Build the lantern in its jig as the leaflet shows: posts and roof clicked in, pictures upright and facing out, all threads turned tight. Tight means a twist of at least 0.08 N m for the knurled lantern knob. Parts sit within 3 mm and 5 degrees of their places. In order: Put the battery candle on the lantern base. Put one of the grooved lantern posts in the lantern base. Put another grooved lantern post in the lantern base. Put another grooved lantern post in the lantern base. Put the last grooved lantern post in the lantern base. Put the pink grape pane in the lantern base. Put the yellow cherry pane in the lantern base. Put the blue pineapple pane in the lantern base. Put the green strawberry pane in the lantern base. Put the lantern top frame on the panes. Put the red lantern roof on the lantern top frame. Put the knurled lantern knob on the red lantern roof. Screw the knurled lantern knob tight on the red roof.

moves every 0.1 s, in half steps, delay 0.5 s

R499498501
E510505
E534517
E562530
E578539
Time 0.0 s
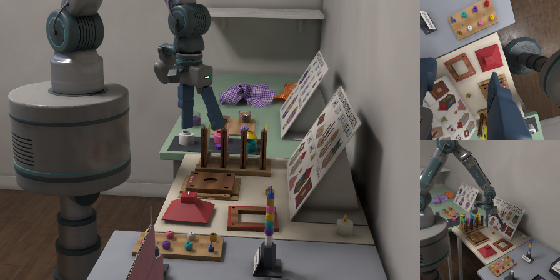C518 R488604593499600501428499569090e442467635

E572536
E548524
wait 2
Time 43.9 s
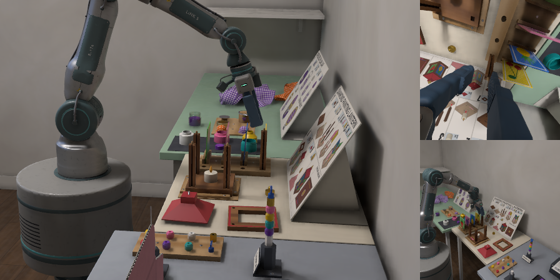C518 R537623669530595496510501600033e430520670

R512536495
R514542495
R510534495
R506528495
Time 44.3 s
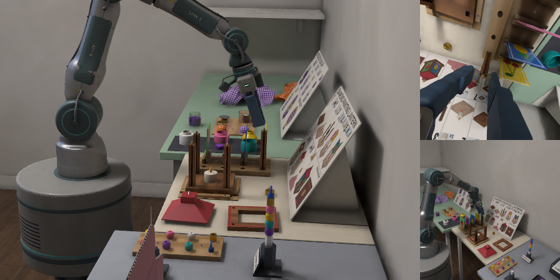C518 R539624671531595497509500600033e432521671

R506522495
hold
R500500500
hold
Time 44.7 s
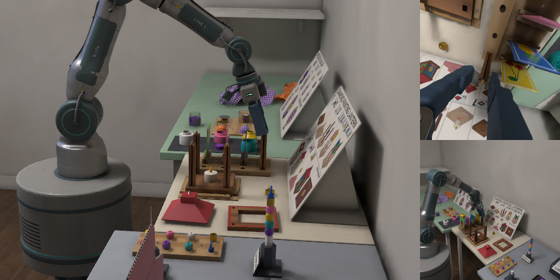C518 R541631671531595497509500600033e437522671

R498498500500500498467
hold
R496496500
hold
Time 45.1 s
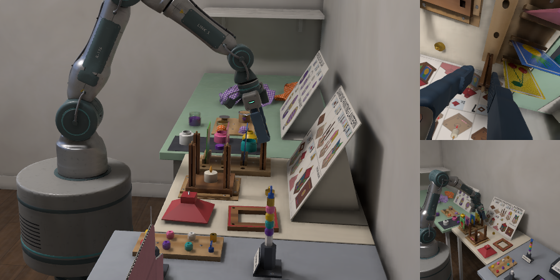C518 R543636670531595497509500600033e441524670

hold
hold
R498472500
R492450497
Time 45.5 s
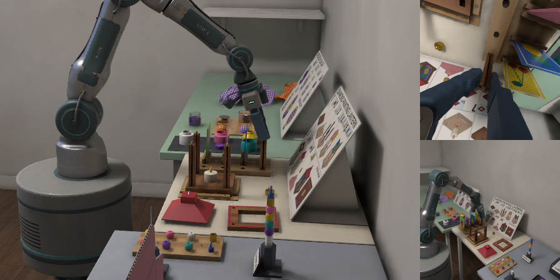C518 R543636670532595497509500600017e441524670

R470454481
R448474463
R433488452
R427496449
R426500447
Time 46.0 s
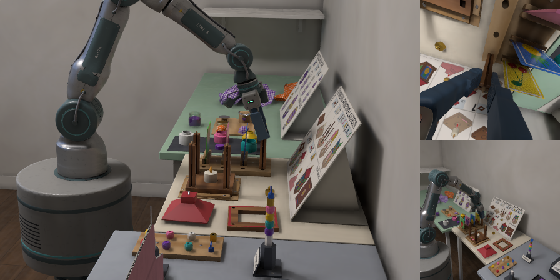C518 R542635670531595497509500600017e440523670

R429502451
R442500460
R457500470
R476502484
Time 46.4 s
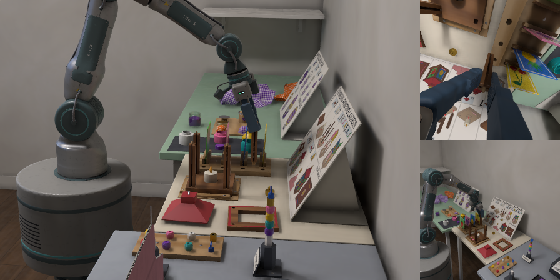C518 R533627663532595498509499600017e429520669

R491504495
R498504500500500502500
hold
R498498500
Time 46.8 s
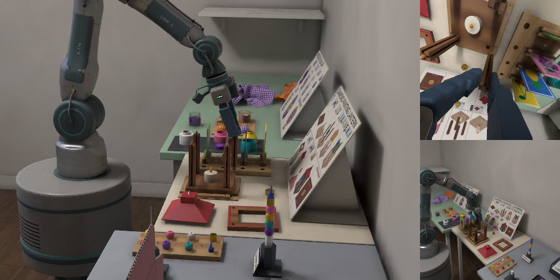C518 R520628654532595498509499600017e417517668

hold
hold
R498508500
R500518498498500498500
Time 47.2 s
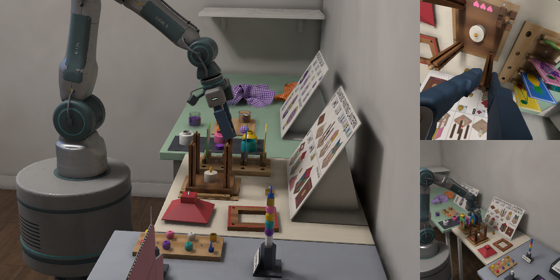C518 R516629651531595498509500600017e416517667

R500522498
R496520500
R496518500
R496518500
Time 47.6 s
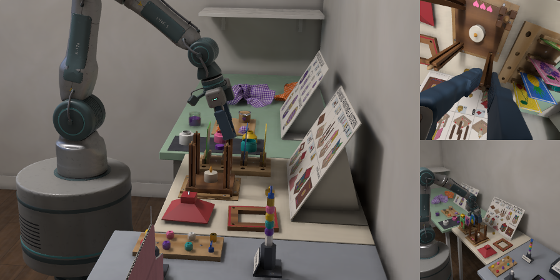C518 R516629651531595498509499600017e416517667

R498520500
hold
hold
R496502500
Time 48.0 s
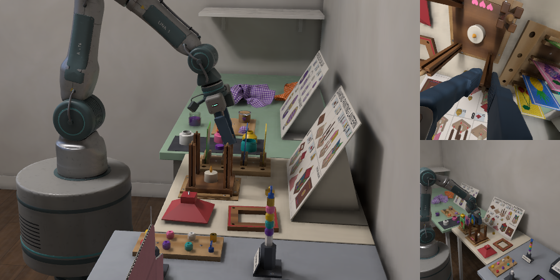C518 R517633651532595496509501600017e419518667

R496490500
R496488500
R498488500
hold
hold
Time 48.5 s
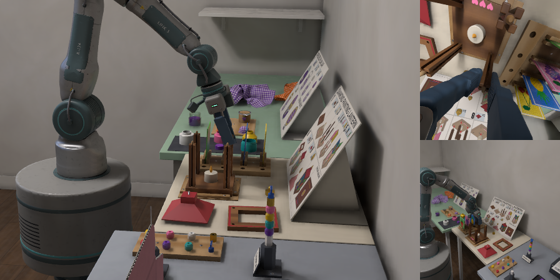C518 R517634651533594496509501600017e419518667

hold
R496500500
R496502500500500500513
hold
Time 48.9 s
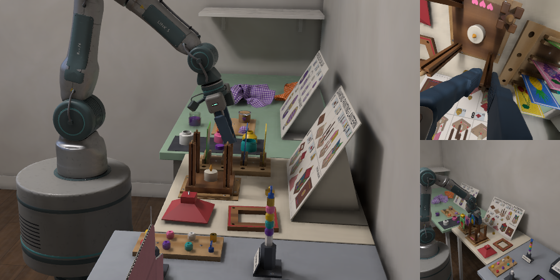C518 R517633651532595497509500600017e418518667

R498498500
hold
hold
hold
R488472503
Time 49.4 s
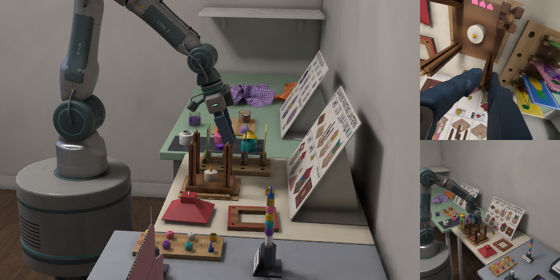C518 R517633651532595497509500600017e418518667

R481448508498498500495
R476434518496488504500
R481438530493474509490
R491458551489454513500
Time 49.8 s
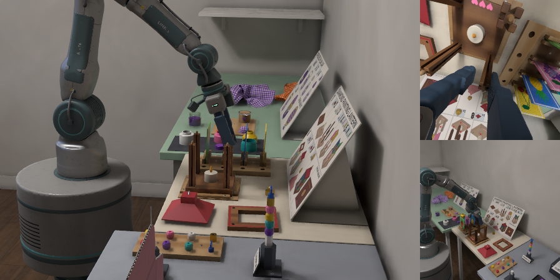C518 R517633651532595497509500600030e419518667

R497480570484438518500
R502498573484428520500
R500506566486422521500
R500512563489416521500
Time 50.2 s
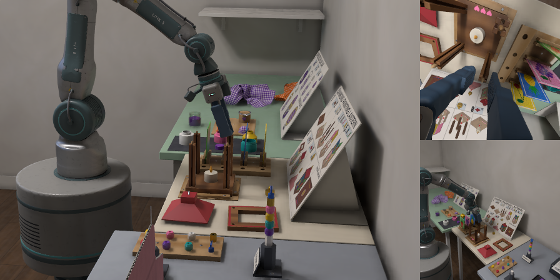C518 R514626652532595497507501600030e411517668

R499516567491414523500
R499518572496414523500
R499520574500416521500
R501516564501426518500
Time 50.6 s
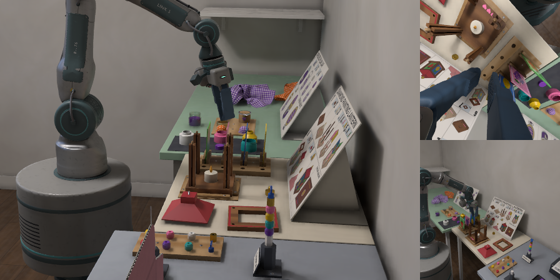C518 R513619666521598497463510592020e412517670

R499512552503440514500
R497506530502466508500
hold
R498496500502500500500
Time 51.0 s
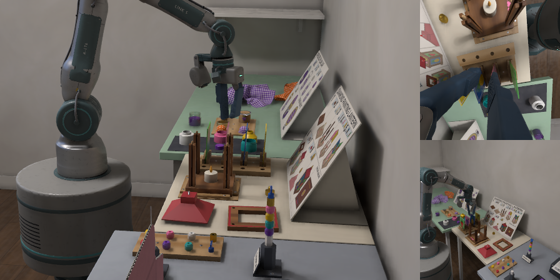C518 R513623681505600499414505551020e423518672

hold
hold
R498520498
R498540498
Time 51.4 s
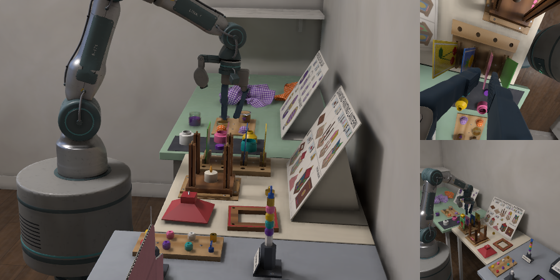C518 R514626692494600500401494510020e432521675

R498544500500500498500
R498536500
R498530500
R498524500
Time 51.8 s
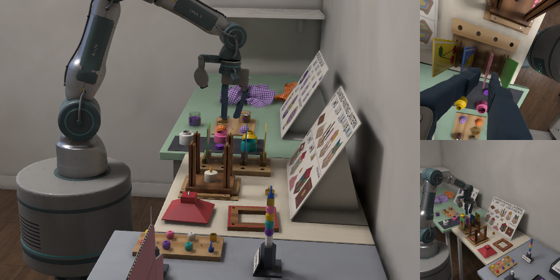C518 R514626692494600500401494509020e432521675

R498512500
R498502500
hold
R498498498502500500480
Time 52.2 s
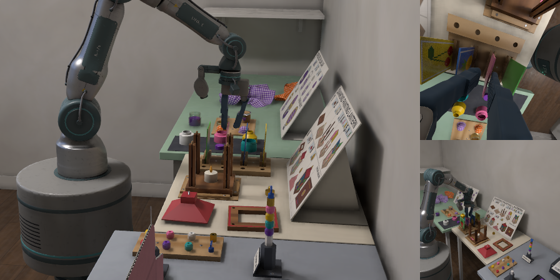C518 R514634692495600500401495509020e436522676

hold
R498496500
hold
hold
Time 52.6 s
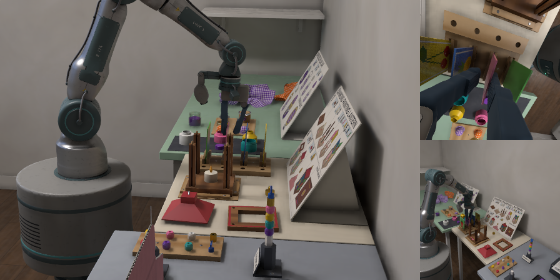C518 R514638692495600500401495509020e438523676

hold
hold
hold
R498470498
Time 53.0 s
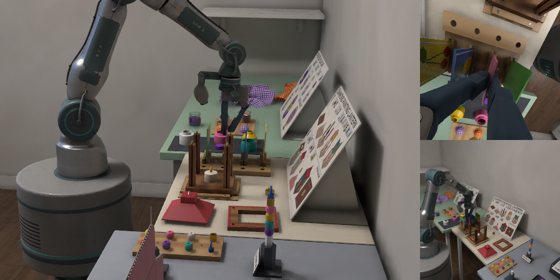C518 R514638691495600501401495509002e438523676

R500444496500502500500
R497436486500514498500
R491446475498530498500
R486442458498550498500
R484438444500566498500
R480434435499574498500
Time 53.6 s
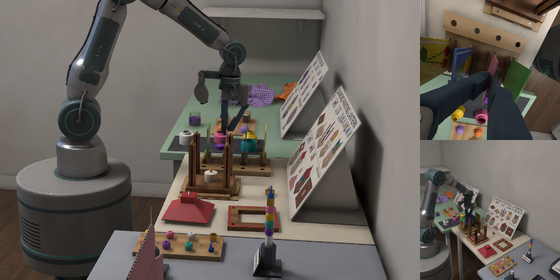C518 R514636692495600501401495509002e437522676

R479434435497576499500
R480436439497576499500
R481442444497576500500
R483452448497576500500
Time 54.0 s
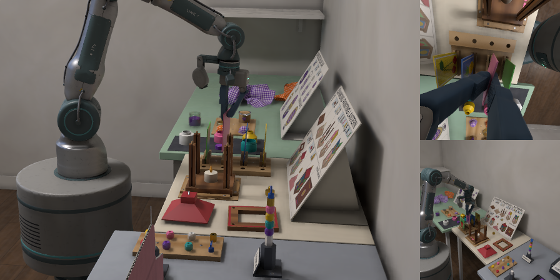C518 R513625688496600501403496525002e429520673

R485460451497572501500
R482464443497560501500
R480466435498546499500
R481476438498540500500
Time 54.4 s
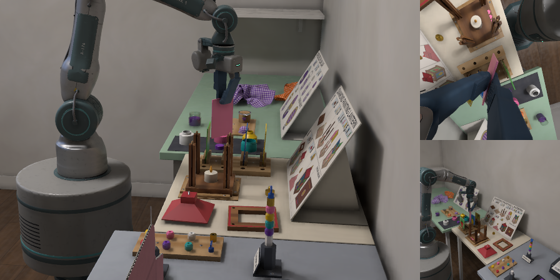C518 R510612674499600502431497573002e419518670

R484486451498536500500
R490498472498522500500
R493504490
R496504500498500500500
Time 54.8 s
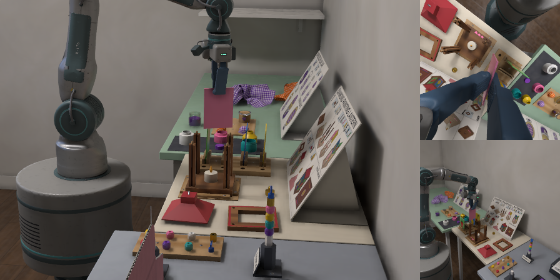C518 R506601661499600501484499599002e414517669

R498502502
hold
hold
hold
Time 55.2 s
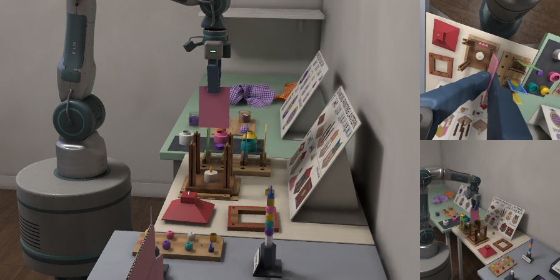C518 R504598650500600501509499600002e412517668

R496508500
R494518501
R494522501500502500500
R496520500
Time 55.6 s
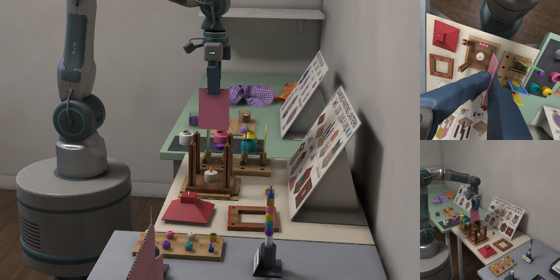C518 R504599650499600500509500600001e412517668

hold
R496502500
hold
hold
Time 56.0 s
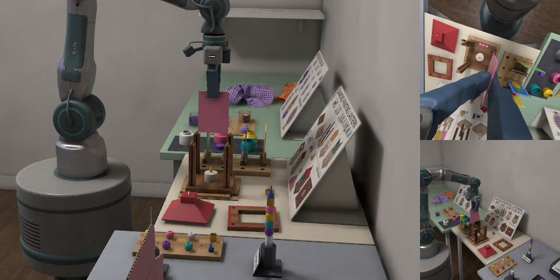C518 R503602650499600500509500600001e412517668

R498524500
R498552498
R498568498
R498568500
R498568500
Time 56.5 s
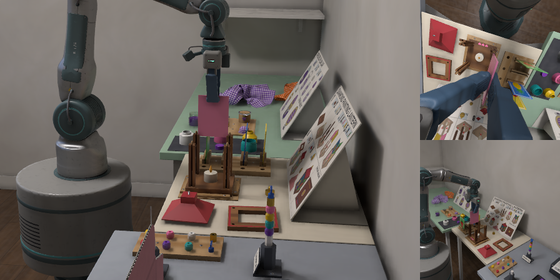C518 R503605650500600500510500599001e412517668

R498564500
R498554500
R498542500
R496530500
